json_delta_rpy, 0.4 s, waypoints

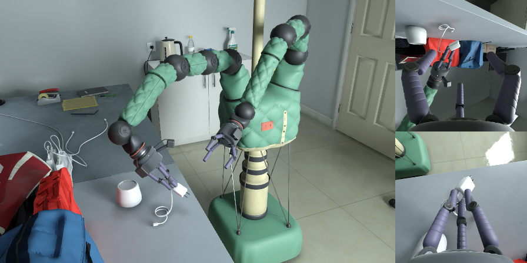R 497 -605 110, 22 58 -79, 87 26 43, 17. L 458 -443 147, 47 -75 -46, 65 65 -41, 99. Camera 1387 -810 715, -86 29 -42, 34 94 -3

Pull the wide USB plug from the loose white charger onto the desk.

{"right": {"position": {"x": -0.4, "y": 0.2, "z": 0.1}, "rotation": {"roll": 0.1, "pitch": 0.1, "yaw": 0.5}, "grip": 0.00}, "left": {"position": {"x": 42.7, "y": -81.0, "z": -43.5}, "rotation": {"roll": -0.8, "pitch": -1.8, "yaw": -1.2}, "grip": 0.51}}
